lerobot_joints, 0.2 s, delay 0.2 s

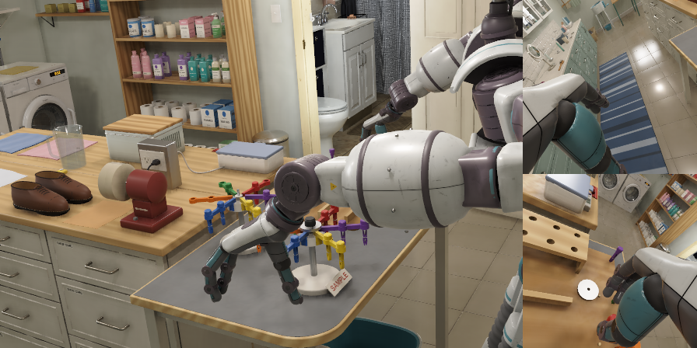R joints 49 98 -74 99 47 -31 70, 475 -757 122, 0 0 -100, 83 -56 0, 41, tips 21 27 153, 34 88 155, 9 88 155. L joints 84 113 -80 123 84 -46 15, 423 601 336, 0 0 -100, -100 0 0, 119, tips 21 14 152, 30 -130 154, 6 -130 154. Torso joints 555. Base. Camera 2 1582 952, 35 -87 -35, -94 -33 -9
{"right_j1.pos": 48.9, "right_j2.pos": 97.8, "right_j3.pos": -74.0, "right_j4.pos": 99.5, "right_j5.pos": 47.0, "right_j6.pos": -30.7, "right_j7.pos": 69.9, "right_grip.pos": 34, "right_thumb_x.pos": 20.9, "right_thumb_y.pos": 27.3, "right_thumb_z.pos": 153.5, "right_index_x.pos": 33.7, "right_index_y.pos": 88.3, "right_index_z.pos": 154.6, "right_middle_x.pos": 9.1, "right_middle_y.pos": 88.1, "right_middle_z.pos": 154.7, "left_j1.pos": 83.8, "left_j2.pos": 112.9, "left_j3.pos": -80.3, "left_j4.pos": 123.0, "left_j5.pos": 83.5, "left_j6.pos": -45.9, "left_j7.pos": 14.6, "left_grip.pos": 100, "left_thumb_x.pos": 21.5, "left_thumb_y.pos": 13.6, "left_thumb_z.pos": 151.9, "left_index_x.pos": 29.9, "left_index_y.pos": -129.7, "left_index_z.pos": 153.6, "left_middle_x.pos": 5.8, "left_middle_y.pos": -130.2, "left_middle_z.pos": 154.5, "t1.pos": 555.0, "forward.pos": 0.0, "left.pos": 0.0, "turn_left.pos": 0.0}

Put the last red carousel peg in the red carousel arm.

{"right_j1.pos": 47.1, "right_j2.pos": 97.6, "right_j3.pos": -75.1, "right_j4.pos": 95.7, "right_j5.pos": 48.5, "right_j6.pos": -25.6, "right_j7.pos": 67.3, "right_grip.pos": 35, "right_thumb_x.pos": 21.0, "right_thumb_y.pos": 27.2, "right_thumb_z.pos": 153.5, "right_index_x.pos": 33.7, "right_index_y.pos": 88.4, "right_index_z.pos": 154.5, "right_middle_x.pos": 9.1, "right_middle_y.pos": 88.7, "right_middle_z.pos": 154.7, "left_j1.pos": 83.8, "left_j2.pos": 112.9, "left_j3.pos": -80.4, "left_j4.pos": 123.0, "left_j5.pos": 83.5, "left_j6.pos": -45.9, "left_j7.pos": 14.6, "left_grip.pos": 100, "left_thumb_x.pos": 21.5, "left_thumb_y.pos": 13.6, "left_thumb_z.pos": 151.9, "left_index_x.pos": 29.9, "left_index_y.pos": -129.7, "left_index_z.pos": 153.6, "left_middle_x.pos": 5.8, "left_middle_y.pos": -130.2, "left_middle_z.pos": 154.5, "t1.pos": 555.2, "forward.pos": 0.0, "left.pos": 0.0, "turn_left.pos": 0.0}
